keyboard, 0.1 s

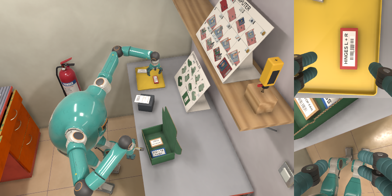R -148 1236 725, 7 94 34, -19 35 -92, 39, tips 0 -29 145, 12 28 146, -12 28 147. L -4 1296 1499, -4 96 28, 99 2 10, 69, tips 0 44 146, 12 -42 147, -12 -43 147. Base. Camera 1404, -4 73 68, 100 5 0

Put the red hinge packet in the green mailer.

L> w3
